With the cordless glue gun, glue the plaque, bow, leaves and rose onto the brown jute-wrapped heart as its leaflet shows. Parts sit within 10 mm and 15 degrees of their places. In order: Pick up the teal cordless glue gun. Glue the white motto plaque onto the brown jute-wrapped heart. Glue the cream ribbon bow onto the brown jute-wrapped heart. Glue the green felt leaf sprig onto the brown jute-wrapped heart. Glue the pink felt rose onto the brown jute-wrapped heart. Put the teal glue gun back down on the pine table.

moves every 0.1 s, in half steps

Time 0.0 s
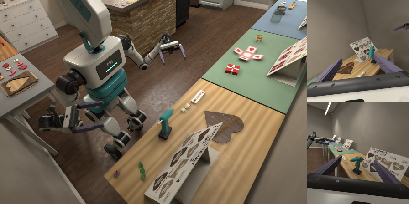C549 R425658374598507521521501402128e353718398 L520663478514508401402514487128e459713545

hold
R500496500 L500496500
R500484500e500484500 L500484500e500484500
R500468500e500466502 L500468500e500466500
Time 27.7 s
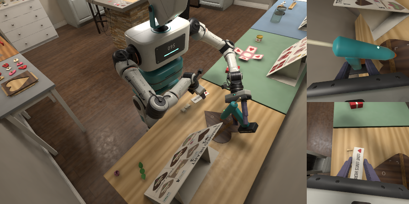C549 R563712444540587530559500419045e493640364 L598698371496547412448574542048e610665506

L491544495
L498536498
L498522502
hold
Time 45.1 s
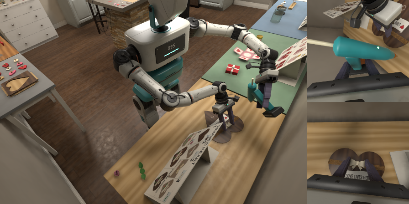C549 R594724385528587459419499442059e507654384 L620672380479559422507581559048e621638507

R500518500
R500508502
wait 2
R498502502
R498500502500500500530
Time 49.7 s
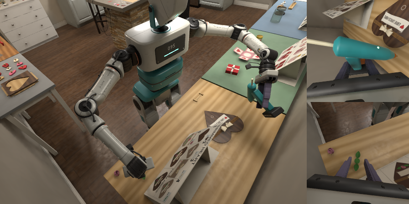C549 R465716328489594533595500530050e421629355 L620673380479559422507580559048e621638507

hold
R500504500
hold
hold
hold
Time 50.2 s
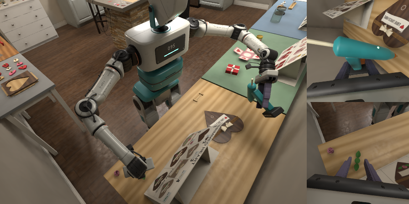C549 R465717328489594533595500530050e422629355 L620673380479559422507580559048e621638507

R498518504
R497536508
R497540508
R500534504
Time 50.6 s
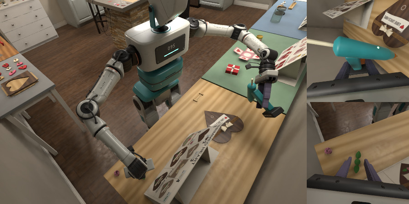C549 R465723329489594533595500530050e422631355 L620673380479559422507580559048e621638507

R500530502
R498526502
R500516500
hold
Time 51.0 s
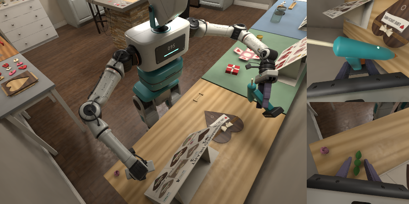C549 R465729329489594533595500530050e424633355 L620673380479559422507580559048e621638507

hold
R500500500500500500466
hold
hold
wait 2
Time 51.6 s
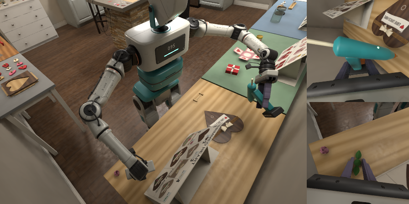C549 R465729329489594533595500530026e424633355 L620673380479559422507580559048e621638507

hold
R498496500
R498482500
R500466500
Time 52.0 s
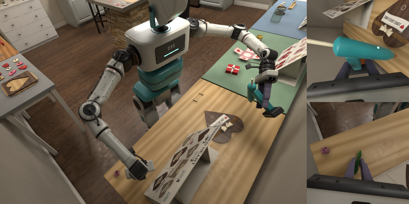C549 R465727329489594533595500530019e423633355 L620673380479559422507580559048e621638507

R502452500500500500496
R500446500500500500500
R500458500
R498472500
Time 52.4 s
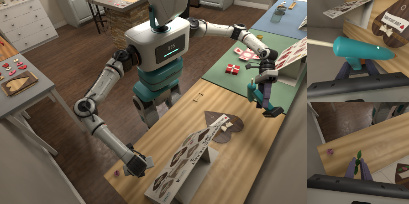C549 R465717329490594533595500530018e420629356 L620673380479559422507580559048e621638507

R500484500
R500492500
R500496500
R500496500
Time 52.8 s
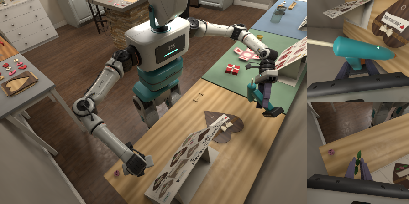C549 R465714329490594533595500530018e420628356 L620673380479559422507580559048e621638507

hold
hold
hold
R518496518500508500500 L482506502
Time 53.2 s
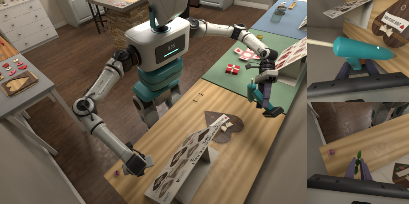C549 R465714329490594533596500529017e420628356 L620673380479559422507581559048e621638507

R540490536500520500500 L460516502
R560484552500530500500e498492500 L438524503
R575482564500538500500e498490500 L426528502
R587478575500542500500e500496500 L416532503
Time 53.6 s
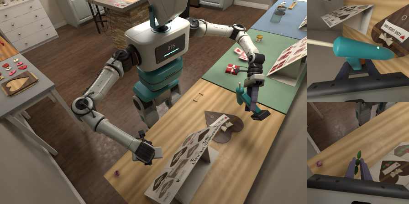C549 R480711342498594534600501505017e419627356 L605679380479559422507580559048e621639508

R596476582500546500500e506498497 L412534504
R598476584500548498500e511496495 L412532502
R598476582502550498500e519496492 L412534502
R598474582502550498500e529496489 L412536502
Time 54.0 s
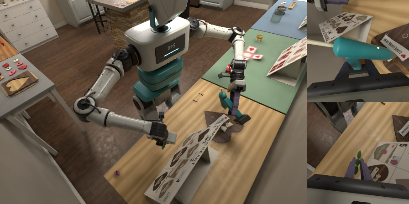C549 R502705360510594532595501468017e422626355 L586687381479559422507581559048e620643506

R600474582502548498500 L418536503502500502500
R598474582500548498500 L432536503
R595476578500548500500 L450538501
R586478571502544500500 L468542502
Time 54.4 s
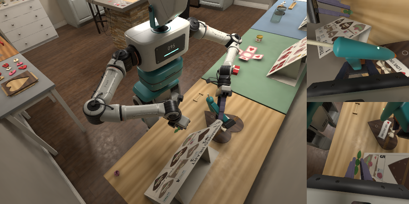C549 R523700378520594526578500437017e433626351 L572696381479560423507580560048e617652502

R575482560502538498500e563492489 L482544502
R555486544502528498500 L492540501
R538490532500518498500 L498532500500500498490
R520494516500510498500 L498518502500500498490
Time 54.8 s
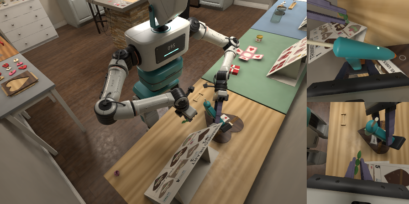C549 R534697387526594522565500424017e445624349 L570704381479560423507580560048e615657502

L500504500500500500490
hold
L500498500500502500490
L498498502500500500490
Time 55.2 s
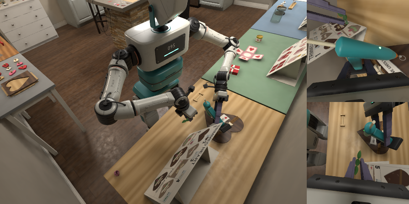C549 R534697387526594522564500423017e445624349 L570704381479560423507580560040e615657502

L500498502500500500490
hold
R500500500 L502500500
L504500504
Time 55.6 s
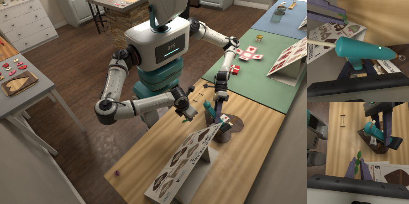C549 R534697387526594522564500423017e445624349 L571705381478560423507580560040e615657502

L507498505
L509498507
L509498507
L509498507
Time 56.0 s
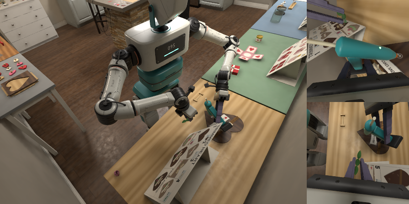C549 R534697387526594522564500423017e445624349 L572705383478560423507580560040e615656504

L509498507500500500510
L506498503500500500509
hold
hold
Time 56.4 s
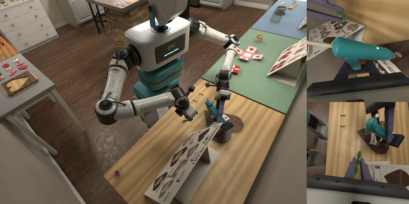C549 R534697387526594522564500423017e445624349 L573705383478560423507580560050e616655505

hold
L500498500498500500497
hold
L500498502
hold
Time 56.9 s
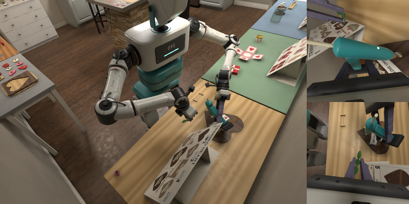C549 R534697387526594522564500423017e445624349 L573704383478559422507580559048e615655505

hold
hold
L502478502
L505456506
L516448514500496504500
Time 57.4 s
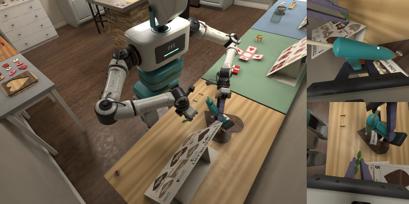C549 R534697387526594522564500423017e445624349 L574700384478559422507580559048e616653506

R502502502 L527456525503492512500
R517508510 L542468538502490518500
R534516520 L549482545500490522500
R554524530 L554490550500488522500
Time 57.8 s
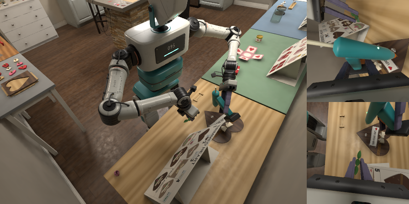C549 R538699389526594522564500423017e450626349 L582693392476558422492579561048e618644516

R571530539 L556490550500488522500
R581536545500498500500 L556490550499488524500
R588540549e603520523 L558490548496488523500
R592542552 L553492544496488521500
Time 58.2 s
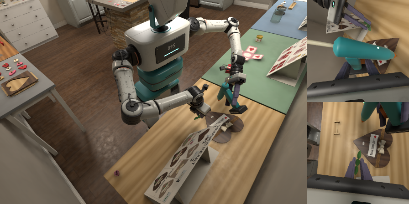C549 R555707399525594523565501424017e471630352 L595691403474553419473576559048e616636530

R592542552 L547492541496490519500
R586540547500498498500 L536492530496492515500
R573540540 L524494521497494510500
R551546527 L511496511
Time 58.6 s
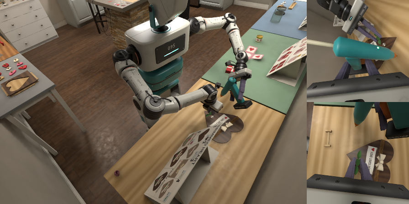C549 R574716409525594523566501425017e491637362 L603690410474548416460574554048e613633537

R530550515
R513542505
R502532500
R498522500
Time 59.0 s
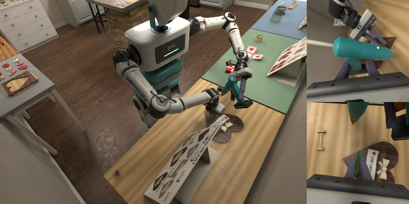C549 R578725412525594523566501425017e495643366 L604690410474548416460574554048e613633537

R500514500
R500508500
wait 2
R500502500
R500500500500500500515
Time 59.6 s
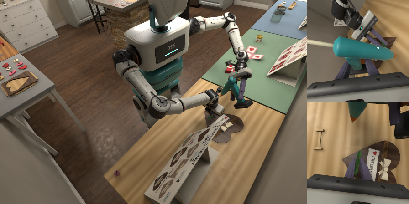C549 R578727412526594523566500425018e495644366 L604690410474548416460574554048e613633537

hold
hold
hold
R500496500
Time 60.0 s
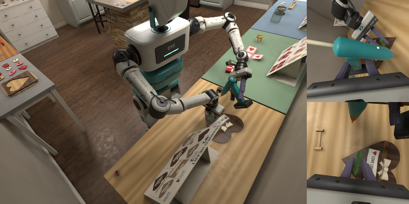C549 R578727411526594523566500425033e495643366 L604690410474548416460574554048e613633537

R498478498
R496458498
R489448493
R476448485500504498521
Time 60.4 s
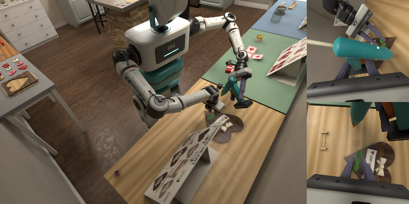C549 R576718410526594523566500424033e493639364 L604690410474548416460574554048e613633537

R453448471504506496500 L500498500
R429448459506508495500
R416442451506510495500
R410440448506510495500e383464457
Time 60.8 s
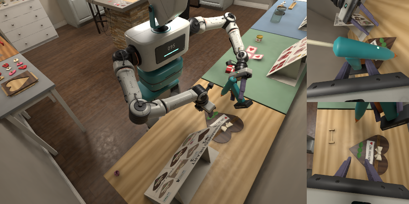C549 R560705401532592523560499420054e475633354 L604690410473548416460574554048e613633537

R406438446506510495500e376462467
R406438446506512495500e371464480
R406438446506512495500
R406438446506510495500
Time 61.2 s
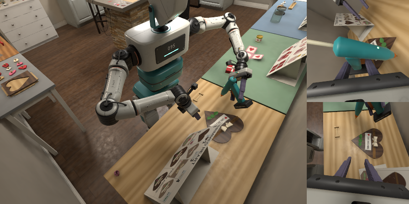C549 R539691389539589523552500415054e446625349 L604690410473548416460574554048e613633537

R405438444506510495500
R405440444506510495500
R403444444503512494500
R401452442503512494500
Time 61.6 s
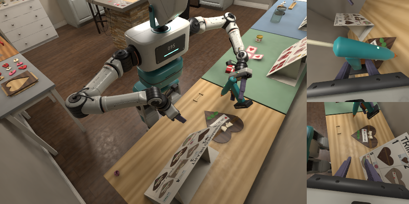C549 R518678377546586522544499410054e416622357 L604690410473548416460574554048e613633537

R397466439505512493500
R395480437505512493500
R394498435503512494500
R394514435503512494500
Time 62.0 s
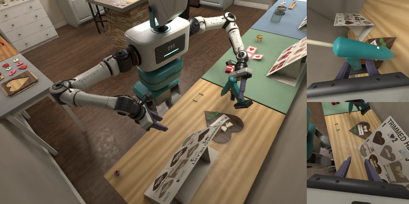C549 R495675363553583520536500407054e392621376 L604690410473548416460574554048e613633537

R395530437503512494500
R397542439503512492500e457500565
R401548440503510492500e469504552
R403548440501510494500e480502536
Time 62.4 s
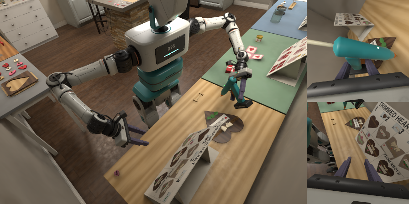C549 R475683351559578518528500404054e382621391 L604690410474548416460574554048e613633537

R401550442501512494500e487500526
R401550442501512494500e492502515
R401550440501512494500e498504500
R403552440501512494500e505508489 Le500500498
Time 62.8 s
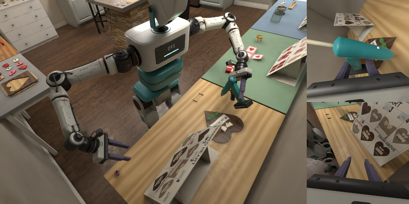C549 R450696336566574513518501402054e380621394 L604690410474548416460574554048e613633537

R405554444499510494500
R414556447500510496500
R431558457502508496500
R450556469500506496500
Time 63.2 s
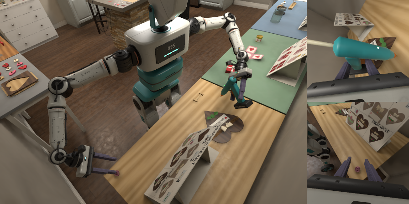C549 R433708326571570509512501401054e384623386 L604690410474548416460574554048e613633537

R472546483498504500500
R487534493
R496522498
R500514500
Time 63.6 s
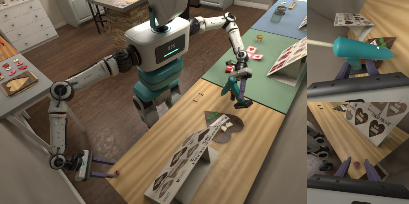C549 R431715324570571508511500401054e388624381 L604690410474548416460574554048e613633537

R500508500
hold
hold
hold
R508516499
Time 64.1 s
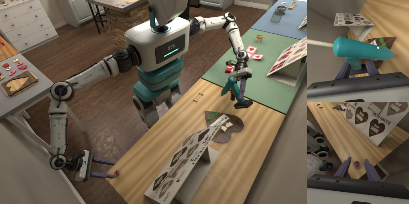C549 R431715324570571508511500401054e389624380 L604690410474548416460574554048e613633537

R514532500
R512536501
R506534499
R504530500
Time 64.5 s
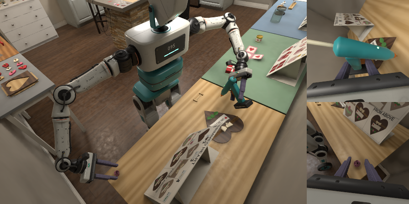C549 R433723324570571508511500401054e393625375 L604690410474548416460574554048e613633537

R502524500
R500514500
hold
R500500500
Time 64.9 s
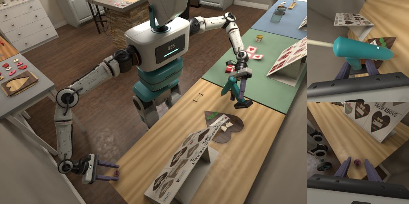C549 R433726324570571508511500401054e395626373 L604690410474548416460574554048e613633537

R500500500500502500465
hold
R500500500500500500500
hold
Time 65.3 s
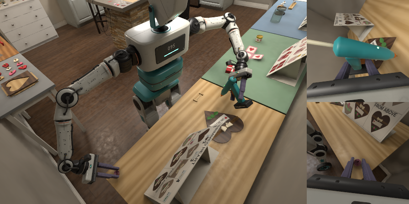C549 R433726324570571507510500401027e395626373 L604690410474548416460574554048e613633537

hold
hold
R500496500
R500482500
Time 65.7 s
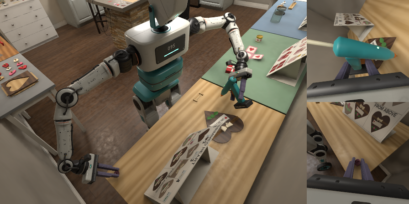C549 R434725324570571508510500401021e394626373 L604690410474548416460574555048e613633537

R500466500
R498452500500500500496
R500446500
R500458502e480488522
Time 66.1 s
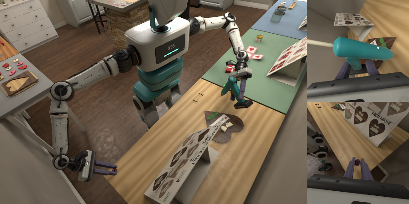C549 R434715324570571507510500401021e389624380 L604690410473548416460574554048e613633537

R500472502e491490509
R500484500
R500492500
R500496500
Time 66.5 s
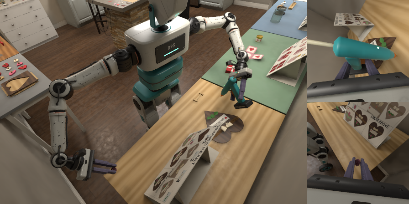C549 R433712324570571507510500401020e387622382 L604690410474548416460574554048e613633537

R500496500
hold
hold
hold
R518500516500498500500 L490500483
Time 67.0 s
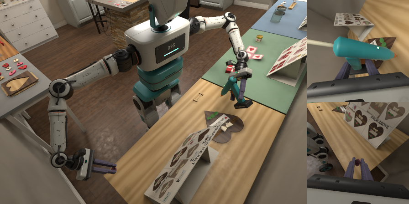C549 R434711324570571507510500401020e387622382 L604690410474548416460574554048e613633537

R540500532500494500500 L478504464
R559500546500492500500 L468506445
R575498558500490500500 L461506434e522522441
R586498569500488500500e490490517 L456506426e522520429
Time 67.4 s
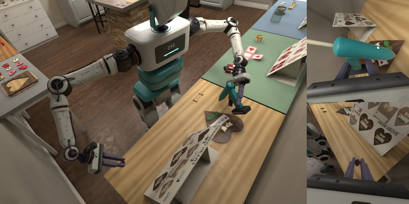C549 R446711334569571511516500401020e384621387 L597691399473548416460574555048e617638528

R595498574500488498500 L456508426498502500500e518522426
R597498576502488498500 L463518438
R597496576502486500500 L473526453
R597496578500486500500 L483532470
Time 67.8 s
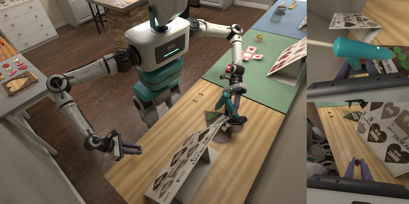C549 R467711351568571518526500403020e384620387 L589695385472547416461574554048e619643513

R599498578500486498500 L490540485
R597498576500486498500 L495540494
R597498576500488500500 L500532498500500500490
R597496576500488500500 L500516500500500500490
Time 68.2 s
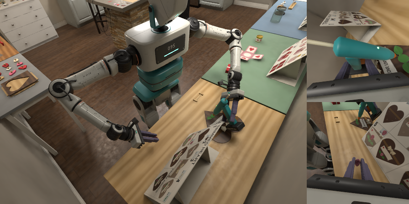C549 R489711368566571525536500407020e389622380 L587704382472547416461574554048e618648509

R597496576502488500500 L502504502500500500490
R597498576502488500500
R597498576500486500500e571528436 L502498502500500498500
R597496576500488498500e587522434 L504498504500500498490
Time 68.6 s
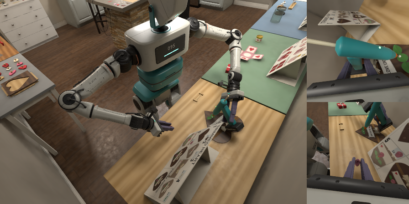C549 R511710385563571532545501411020e402629367 L587704383473547416461574555040e618648509

R595496576500488498500e598524439 L509498507500500500490
R595498576500488500500 L511498509500500500490
R593498574500488500500 L509498507
R584498565500490500500 L504498504
